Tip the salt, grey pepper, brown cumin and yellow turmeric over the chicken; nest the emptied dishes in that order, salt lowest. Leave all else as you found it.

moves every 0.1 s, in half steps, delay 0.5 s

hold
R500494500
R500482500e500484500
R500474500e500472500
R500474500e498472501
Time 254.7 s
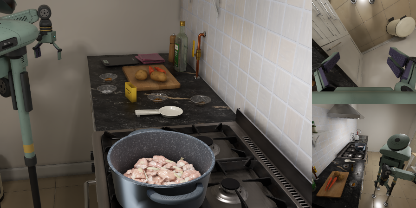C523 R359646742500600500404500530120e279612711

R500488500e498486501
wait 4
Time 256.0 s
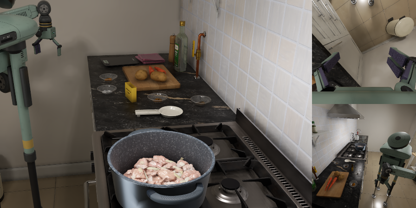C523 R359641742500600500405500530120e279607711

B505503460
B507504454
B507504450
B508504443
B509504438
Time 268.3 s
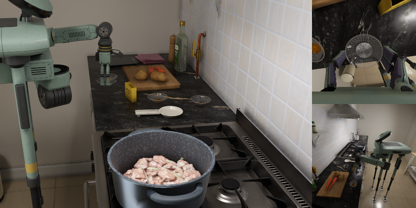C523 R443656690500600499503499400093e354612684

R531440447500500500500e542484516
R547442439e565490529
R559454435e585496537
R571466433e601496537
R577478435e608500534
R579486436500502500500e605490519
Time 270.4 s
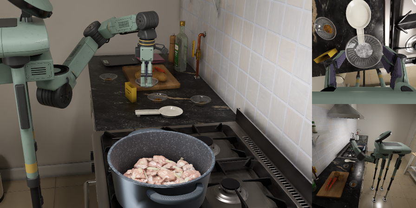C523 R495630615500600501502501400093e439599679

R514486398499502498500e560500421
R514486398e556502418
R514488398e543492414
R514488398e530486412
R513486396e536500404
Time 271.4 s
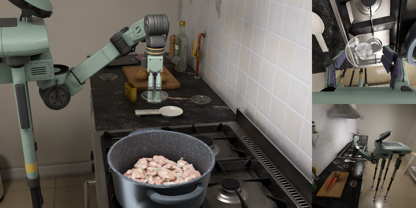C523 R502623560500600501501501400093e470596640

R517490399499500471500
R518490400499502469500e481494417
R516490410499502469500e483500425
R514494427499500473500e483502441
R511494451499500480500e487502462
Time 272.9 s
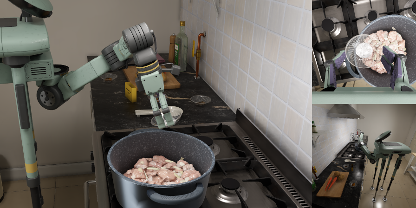C523 R510618504534594500501500400093e468595584

R506496463501502484500
R506496447499504476500
R506496438498504470500e489512458
R507494435500504466500e491526453
R508496437499502464500e492528455
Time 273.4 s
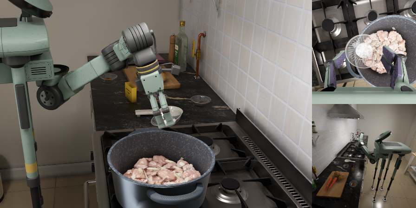C523 R511618504534594500501500400093e468595584

R507496444498500462500e490520464
R506494452498500462500e490516469
R504494457498502462500e496518475
R506496463498502462500e500516482
R506496472499500464500e501516486
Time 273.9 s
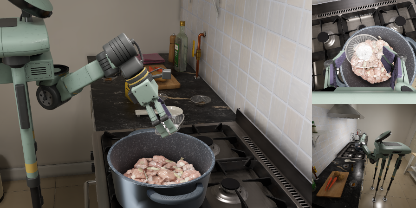C523 R513617487560580499498500400093e464599571

R502496478499500464500e504518491
R501496486499500464500e505514497
R503498492499500464500
R501498497499500464500
R496498500499500464500
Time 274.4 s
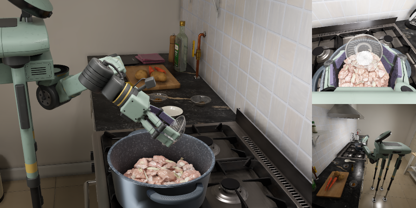C523 R514616476582557498498500400093e462603565

R492496502499500464500
R491496500500500466500
R488496499501500463500
R488492499499498464500e490494494
R488486499499498464500e486490491
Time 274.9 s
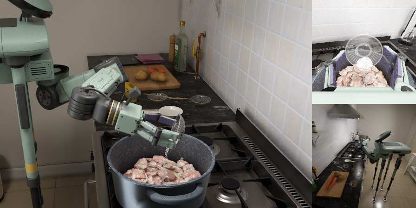C523 R514615473597526497498499400093e464606564

R489478501499500469500
R491476500499500473500
R494474501500500478500
R494478501501500484500
R496484500500500491500
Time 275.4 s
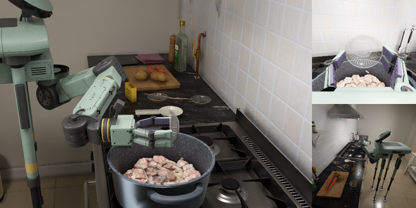C523 R511612473599488498498500400093e462605563

hold
hold
hold
R499502523500500504500
R497504549501500511500
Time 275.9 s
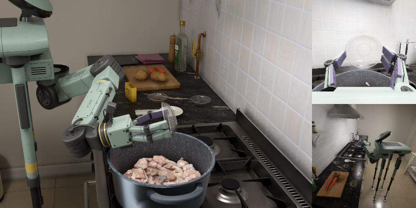C523 R509607473596471497497500400093e461604562

R495506573500500518500
R492510588500498525500e528472580
R492512597501498527500e536484590
R493512603500498530500e536490599
R493512607500498530500e530492600
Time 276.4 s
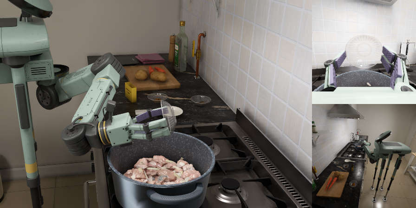C523 R509607478596473497497500400093e463601567

R491514607501498529500e532508600
R491514607501498529500e535526597
R491514608500498530500e528528601
R492514606499498528500
R492514606501498529500
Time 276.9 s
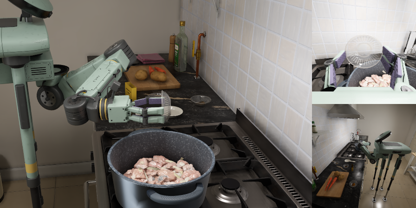C523 R507610502600496496496500400093e470596587

R491516608501498529500e497514606
R491516607501500529500e491520604
R491516607501500529500e489532603
R492518606501498529500e467512610
R491518607501498529500e448500616
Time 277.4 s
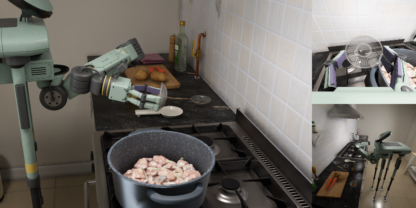C523 R504614535597525496496500400093e478602621

R488516606501500527500e436504615
R491518607501500527500e438522610
R491518604501500529500e432524599
R489516603501500529500e419516595
R488514606501498527500e417522587
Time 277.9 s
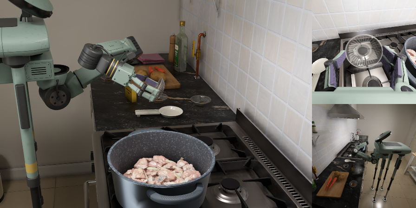C523 R502618561588547496496500400093e474606646

R490516605501498527500e417526575
R491518604502500526500e413524566
R490516605502500526500e404512557
R487516604501500524500e413516546
R482516604501500524500e411512538
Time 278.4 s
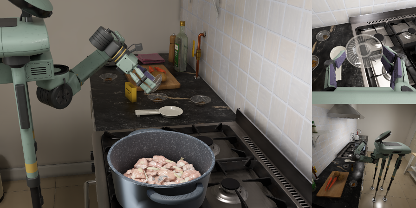C523 R498623594571570497495500400093e450612680

R479518602501500524500e418512529
R469518600502500526500e415502522
R458518597502500526500e405488514
R448518591503498523500e404486507
R440518588503498523500e401482500
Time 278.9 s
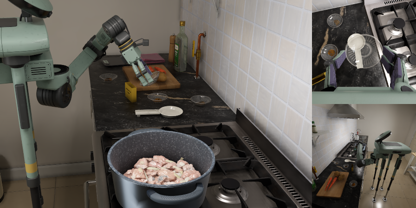C523 R495628620554584497495500400093e430617693

R434518580501500524500e412490496
R426518578501500524500e411488490
R423518572502500521500e407480481
R421518569502500521500e414482478
R419518570500500522500e418484473
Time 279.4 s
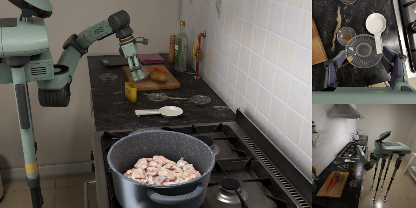C523 R483633649532595498495500400093e400617699

R419520570502500521500e426486471
R423524568503500519500e430488469
R427532568501500515500e431494468
R439552564501500511500e440514477
R456568555e445516477
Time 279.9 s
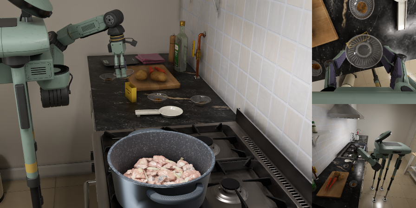C523 R461639669511599498494499400093e375614694

R478574536e463516486
R492572523e479526500
R499560512e489528506
R501544506e493522504
R501526502
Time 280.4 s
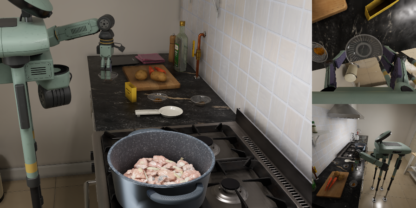C523 R444649686500600499494499400093e360614689

R500518500500500500515
hold
hold
R500500500
hold
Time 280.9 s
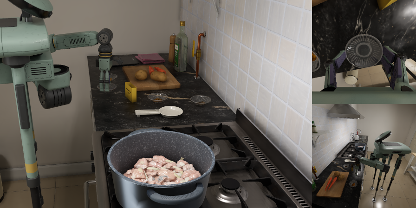C523 R443665691500600500494500400093e354620688

hold
hold
R504476498500500500512
R508450498500502500500
R516428496500506500500
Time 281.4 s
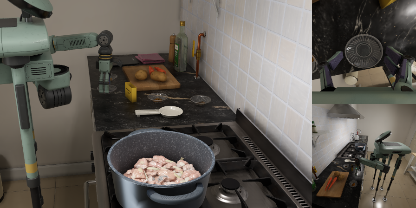C523 R442667691500600500494500400108e354621688

R528416492500512500500
R550420487500514500500
R574434481500514500500
R593458476500514500500e598474528
R601482474500516500500e611498534
R606496474500516500500e610502528
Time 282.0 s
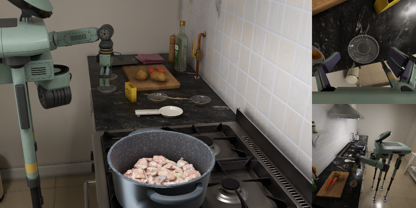C523 R444657690500600500492500400120e357616688

R609500472502514499500e609494515
R605500472502514499500
R607500471499514498500
R606502474501514497500
R606502474501514497500
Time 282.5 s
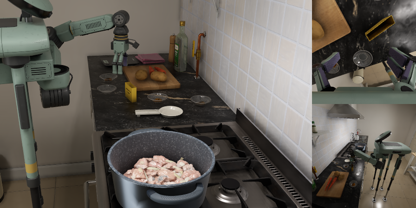C523 R468642684500600499476499403120e387608695

R608502473501514497500
R609502472501516497500
R606502474501516497500
R608502473501514497500
R606506474502514499500
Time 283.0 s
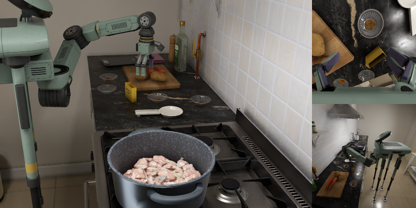C523 R495641677499600500465499406120e410606694

R606512474502516499500
R602524476501514497500
R599534477501514497500e580518433
R581538482501510497500
R562536485503506496500
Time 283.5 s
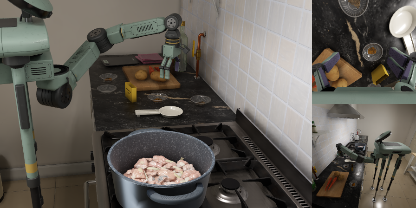C523 R524642669499600499452499412120e440607684

R542530494
R524520499
R513510500
R506506499
R503502501
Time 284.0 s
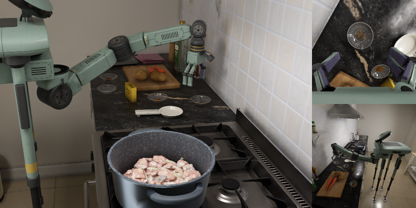C523 R550648661499600499441498419120e464612666

hold
hold
hold
R500520500500500500489
R500542500
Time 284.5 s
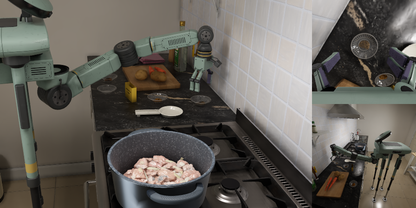C523 R557653660500600500440500420120e470615661

R498554501
R496552502
R498538501
R500524500
R499512498
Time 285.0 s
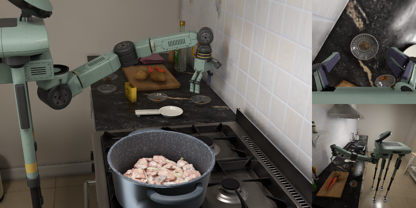C523 R557656660500600500440500420119e470616661

hold
hold
R500500500500500500481
hold
hold
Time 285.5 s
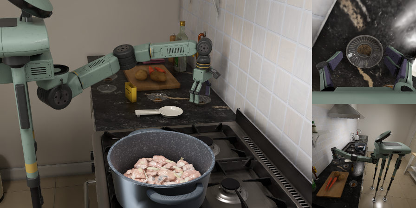C523 R557666660500600500440500420109e468620666

hold
hold
hold
R500498500500500500494
R500488500
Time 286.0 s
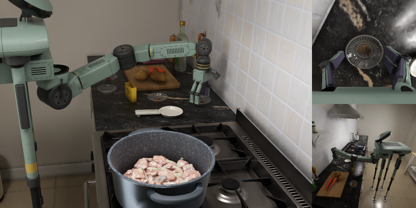C523 R557667660500600500441500420095e468621667

R500478500
R500468500
R500460500
R502464499
R500474500
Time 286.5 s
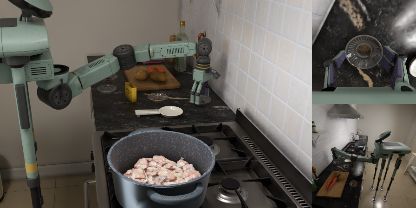C523 R557666660500600500441500420094e468620666

hold
R500496500
hold
hold
R496482488
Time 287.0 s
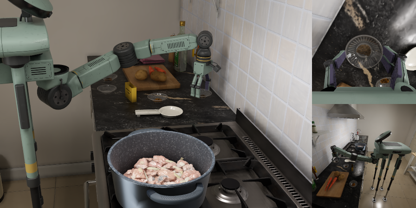C523 R557658660500600500440500420094e469617664

R492460472
R488442452500496500500
R484438436500490500500
R480440420500488500500
R480448411498488501500
R478458403499488503500
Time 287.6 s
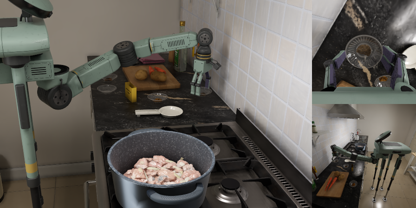C523 R556652657500600500441500420094e469614662

R476470399499488503500
R476478399500488500500
R475482396500488500500
R475484396498488501500
R476482395498488501500
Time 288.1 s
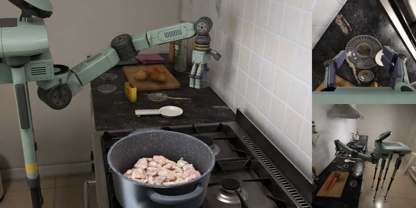C523 R551638635500600500450500414094e468606656

R476482395498488501500
R476482395500488500500
R476482395499488498500
R475484396499488498500
R475484396498488501500
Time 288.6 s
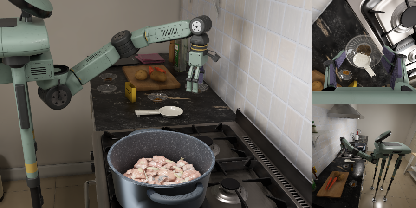C523 R544633610500600500459500409094e469602650

R478482398498488501500
R477482397500488500500e517504430
R475484396500488500500e515506426
R476486398500488500500e506500422
R477484397500488500500
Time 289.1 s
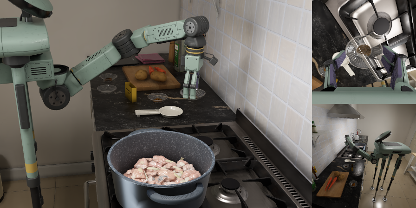C523 R537628580500600500470500405094e472597637

R476484395499488498500
R476488395499490494500
R478488398498490483500
R478488398496488475500
R478486394497488468500e480494449
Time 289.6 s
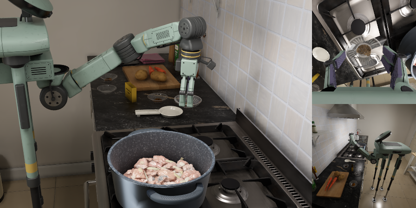C523 R530623549499600500483500401094e475597611

R478488394498488465500e484504443
R480490398497492463500e483502446
R480492402497498461500e479500448
R482490410499500460500e477500451
R484492418498500462500e482508453
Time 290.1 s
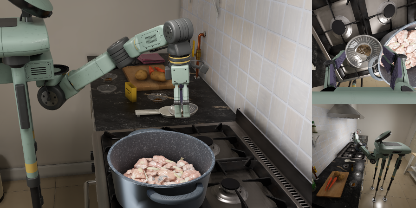C523 R524620520516599499494500400094e471595591

R488494425498502462500e488516456
R489496431500502462500e491524457
R490494442500500462500e494526463
R489494449498500462500e493520470
R490496455498502462500e495516478
